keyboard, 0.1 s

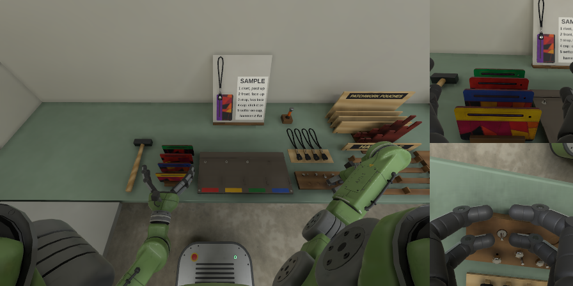R 515 692 264, 0 100 0, -98 0 -19, 16, tips 18 -16 131, 18 16 131, -18 16 130, -18 -16 130. L -165 557 281, 1 0 100, 100 0 -1, 126, tips 18 84 140, 18 -83 141, -18 -83 141, -18 83 141. Base. Head 0 54. Camera 1529, 0 81 58, 100 0 0

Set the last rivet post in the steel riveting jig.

-
